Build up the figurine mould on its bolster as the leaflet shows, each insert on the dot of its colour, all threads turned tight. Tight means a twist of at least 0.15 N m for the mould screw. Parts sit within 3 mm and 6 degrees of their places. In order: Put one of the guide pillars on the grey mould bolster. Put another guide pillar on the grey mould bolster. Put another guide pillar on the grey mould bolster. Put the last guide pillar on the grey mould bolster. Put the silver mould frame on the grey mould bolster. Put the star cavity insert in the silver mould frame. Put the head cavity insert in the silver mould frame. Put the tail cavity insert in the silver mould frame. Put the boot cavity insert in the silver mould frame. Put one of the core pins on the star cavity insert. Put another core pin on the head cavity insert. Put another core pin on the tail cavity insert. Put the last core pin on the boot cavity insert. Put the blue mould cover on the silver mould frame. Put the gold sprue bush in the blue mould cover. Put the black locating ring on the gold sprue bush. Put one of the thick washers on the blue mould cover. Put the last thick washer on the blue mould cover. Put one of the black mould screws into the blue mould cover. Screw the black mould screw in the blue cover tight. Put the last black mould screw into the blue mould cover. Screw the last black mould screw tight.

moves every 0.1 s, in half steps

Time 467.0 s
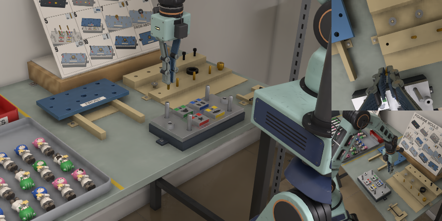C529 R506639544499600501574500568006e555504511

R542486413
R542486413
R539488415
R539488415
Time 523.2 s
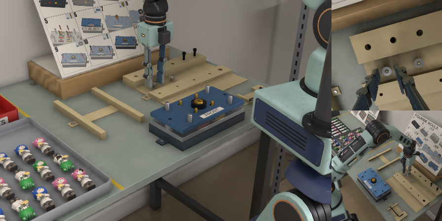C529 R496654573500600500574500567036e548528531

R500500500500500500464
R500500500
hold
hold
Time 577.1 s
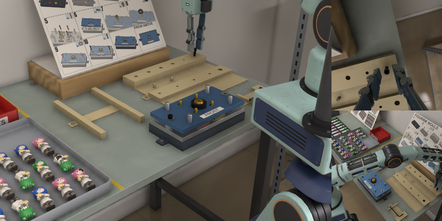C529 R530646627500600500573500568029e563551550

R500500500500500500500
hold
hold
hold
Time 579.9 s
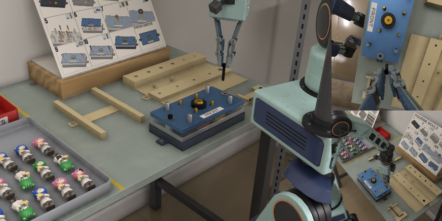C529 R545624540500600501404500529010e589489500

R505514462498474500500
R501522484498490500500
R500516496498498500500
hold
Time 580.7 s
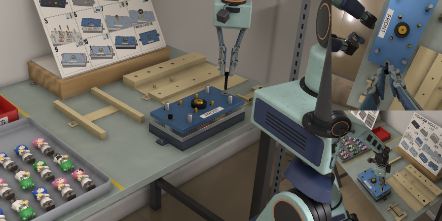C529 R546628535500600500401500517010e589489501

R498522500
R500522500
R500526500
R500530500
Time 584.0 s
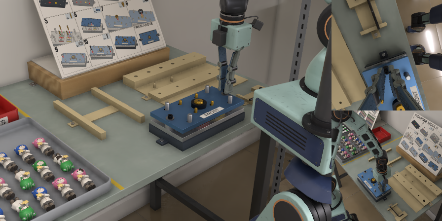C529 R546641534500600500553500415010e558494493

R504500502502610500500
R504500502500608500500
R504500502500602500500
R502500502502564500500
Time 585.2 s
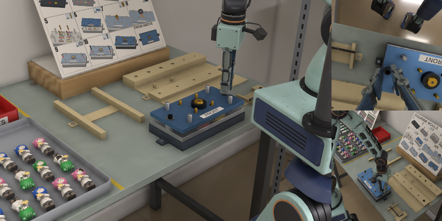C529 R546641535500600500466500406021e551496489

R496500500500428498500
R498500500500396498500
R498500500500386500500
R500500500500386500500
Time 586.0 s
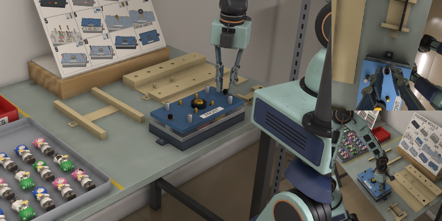C529 R546641535500600500597500476021e562493496

R500500500500386500500
R500500500500386498500
R500500500500386498500
R500500500500386500500
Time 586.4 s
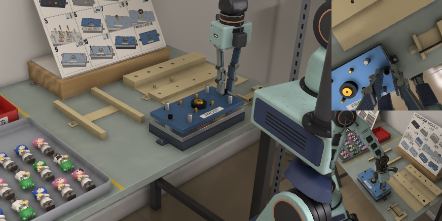C529 R546641535500600500581500559021e568493500

R502500500498386500500
R502500500500386498500
R500500500500384500500
R498500498500388500500
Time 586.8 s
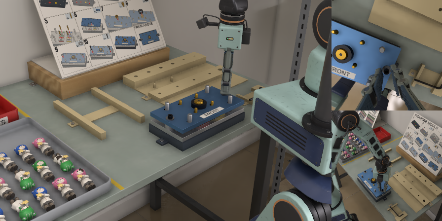C529 R546640535500600500507500600021e574493504

R500500500500386500500
R500502500500386500500
R500502502500386500500
R500500500500386500500
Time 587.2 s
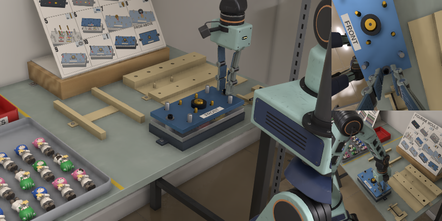C529 R546641535500600500428500570021e579494509

R500500500500386500500
R500500500500386500500
R500500500500386500500
R500500500500412500500
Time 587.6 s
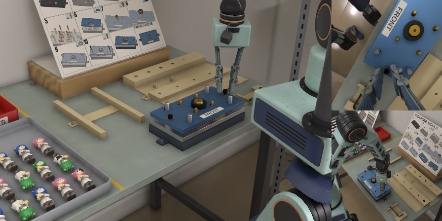C529 R546640535500600500400500500021e586495513

R500500500500458500500
R500500500500490500479
hold
hold
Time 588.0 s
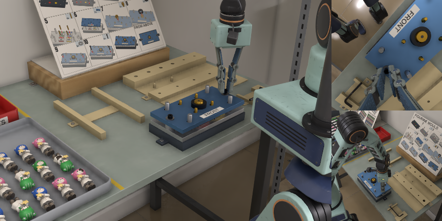C529 R546640535500600500402500481011e588496515

hold
hold
hold
R500500500500526500500
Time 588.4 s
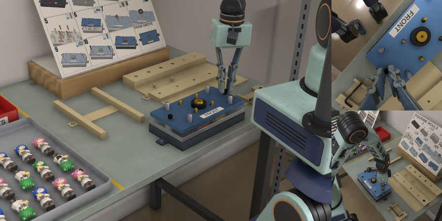C529 R546640535500600500402500482011e588496514

R500500500500572500500
R500500500500604500500
R498500500500614500500
R498500500500614500500
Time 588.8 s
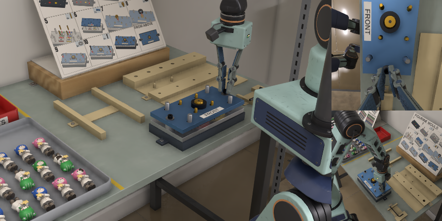C529 R546641535500600500413500549010e582494511

R498500500500614500500
R498500500500616500500
R498500500500614500500
R498500500500614500500
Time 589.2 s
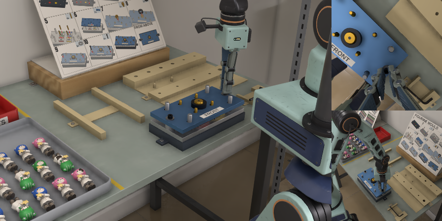C529 R546641535500600500491500600010e576493506

R498500500500616500500
R498500502500616502500
R498500502500614502500
R498500502500614500500
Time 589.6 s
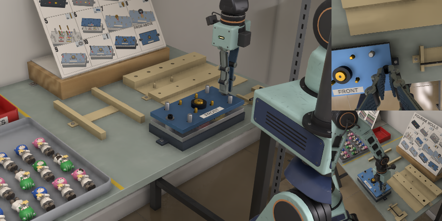C529 R546641534500600500563500577010e571493503

R498498502500614500500
R498498504500616500500
R500498504500614500500
R500498504502614500500
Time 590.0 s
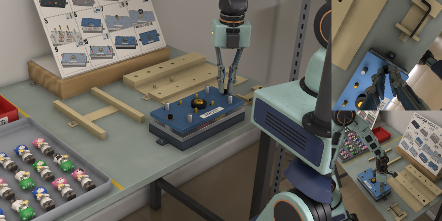C529 R546641534500600499600500491010e565493499

R500498504502616500500
R500498504502616500500
R500498504502614500500
R502498504502616500500e468506475
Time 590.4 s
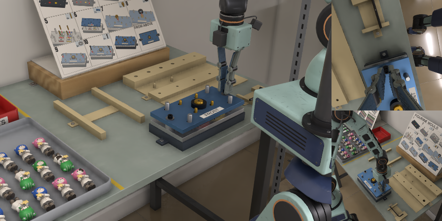C529 R546641534500600499566499425010e560494495

R502498504502616500500
R502498502502616500500
R502498502502614500500
R502498502502588500500
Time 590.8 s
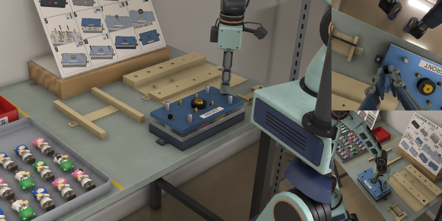C529 R545641534500600500476500403010e553496490

R502498502500542500500
R500498502500510500500
hold
hold
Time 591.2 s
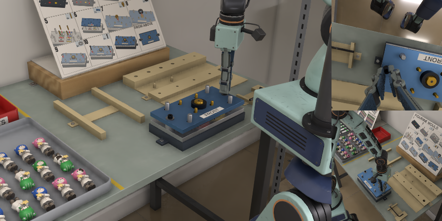C529 R545641534500600500466500406010e551496489

R500498502500500500510
hold
hold
R502500498
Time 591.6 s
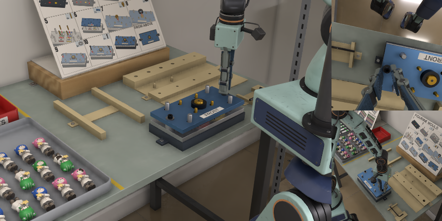C529 R545641535500600500465500406021e551496489

R502500498500472500500
R500500498500426500500
R500500500500394498500
R502500500500386498500
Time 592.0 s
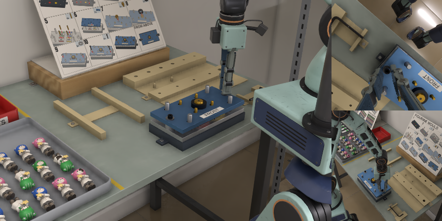C529 R546641535500600500513500401021e555495491

R500500500500386500500
R500500500500388500500
R500500500500386500500
R500500498500384500500
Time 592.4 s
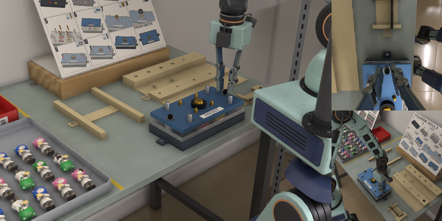C529 R546641535500600500589500455021e561493496

R500500500500386500500
R500500500500386500500
R500500500500386500500
R502500500500386498500
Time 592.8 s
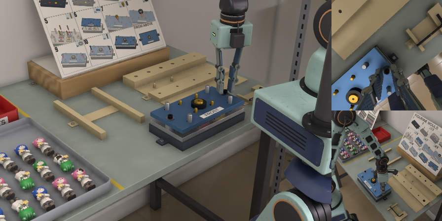C529 R546641535500600500596500529021e567493500

R500500500500386498500
R500500500500386500500
R500502500500384500500
R500502500500384500500
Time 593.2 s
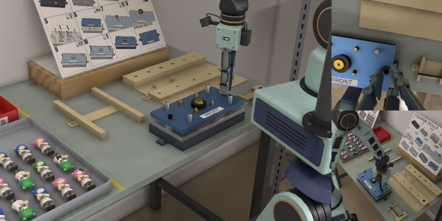C529 R546641535500600500528500596021e572493504

R500500500500386498500
R500500500500388498500
R498500500500386500500
R500500500500386500500
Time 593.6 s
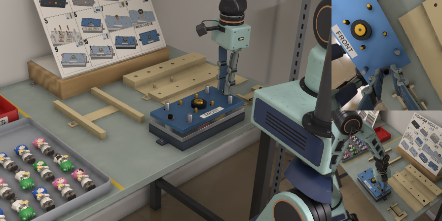C529 R546641535500600500454500589021e578494508

R502500500500386500500
R500502500500384500500e523506518
R498502500500386500500
R498500500500386500500
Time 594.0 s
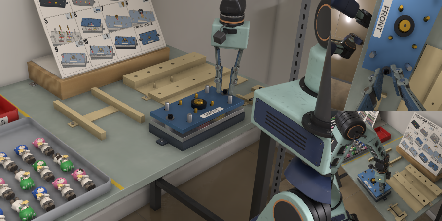C529 R546641535500600500402500521021e583495512

R502500500500414500500
R502500500500458500500
R498500500500488500479
R500500500
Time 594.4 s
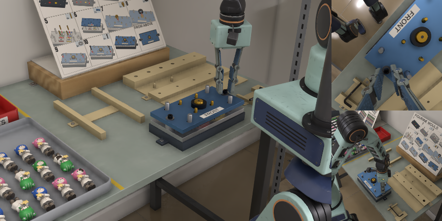C529 R546641535500600500402500481019e587496514

hold
hold
hold
hold
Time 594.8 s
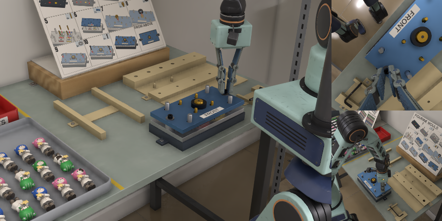C529 R546641535500600500402500481011e587496514

R500500500500528500500
R500500500500574500500
R500500500500604500500
R500500500500612500500
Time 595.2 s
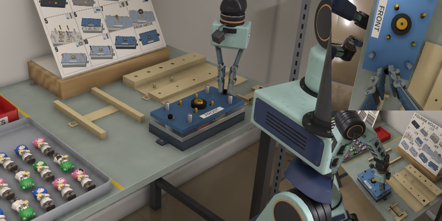C529 R546641535500600500408500538010e583495512

R498500500500614500500
R498500500500614500500
R498500500500614500500
R498500500500616500500
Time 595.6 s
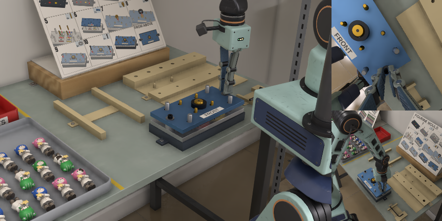C529 R546641535500600500470500595010e577493507

R498500500500616500500
R498498502500616502500
R498498502500616502500
R498498502500616500500
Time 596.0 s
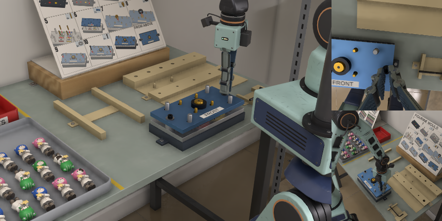C529 R546641534500600500554500584010e572493503

R498498502500614500500
R500498502500614500500
R500498502502614500500
R500498502502616500500
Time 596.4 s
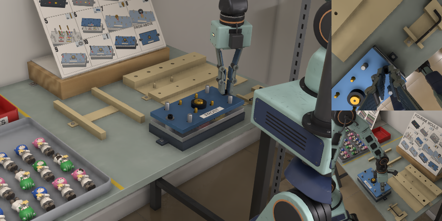C529 R546641534500600500597500523010e566493499

R500498504502614502500
R500498504500614502500
R500498504500614500500
R500498504500614500500
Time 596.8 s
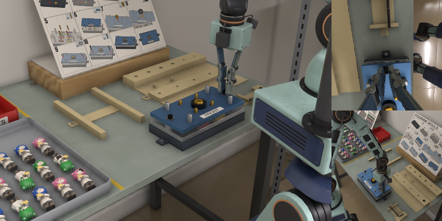C529 R546641534500600499581500441010e561494496

R500498504502616500500
R500498502502614500500
R500498502502614500500
R500498502500614500500
